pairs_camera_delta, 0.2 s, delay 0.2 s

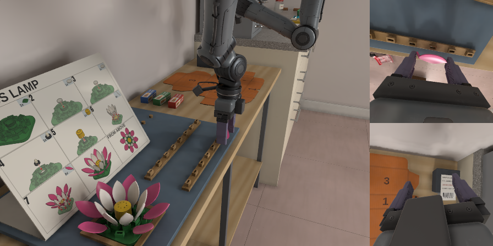R 113 -449 1532, -47 52 71, 19 -72 67, 94. L 121 33 940, 0 89 46, 40 -42 82, 67. Base. Camera 512, 0 -89 -46

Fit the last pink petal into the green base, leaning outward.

R: position x=+0 y=+0 z=+0 | L: position x=-41 y=-6 z=-9 rotation rx=+0.0 ry=-9.1 rz=-4.7 grip=-1 | base forward=+0 left=+0 turn_left=+0.0
